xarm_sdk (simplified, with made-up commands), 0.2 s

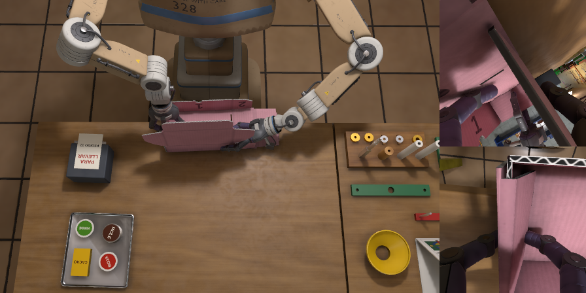R 396 -124 826, 17 2 -98, -7 100 1, 19, tips 0 -16 144, 0 20 144. L 424 68 826, 12 -86 -49, 87 -14 47, 51, tips 0 42 146, 0 -26 144. Base. Camera 859 46 2103, -31 0 -95, -1 100 0
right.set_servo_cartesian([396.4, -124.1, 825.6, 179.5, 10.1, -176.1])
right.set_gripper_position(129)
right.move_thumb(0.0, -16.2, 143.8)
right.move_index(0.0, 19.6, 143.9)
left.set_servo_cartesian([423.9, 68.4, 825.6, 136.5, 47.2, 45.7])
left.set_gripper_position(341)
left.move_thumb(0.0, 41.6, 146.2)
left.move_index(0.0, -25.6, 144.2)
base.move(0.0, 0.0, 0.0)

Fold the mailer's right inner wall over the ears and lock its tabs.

right.set_servo_cartesian([397.0, -126.7, 822.3, 180.0, 10.0, -176.1])
right.set_gripper_position(0)
right.move_thumb(0.0, 2.8, 134.8)
right.move_index(0.0, -12.4, 128.8)
left.set_servo_cartesian([424.9, 72.4, 812.2, 135.5, 45.4, 45.1])
left.set_gripper_position(404)
left.move_thumb(0.0, 38.7, 146.1)
left.move_index(0.0, -37.6, 146.9)
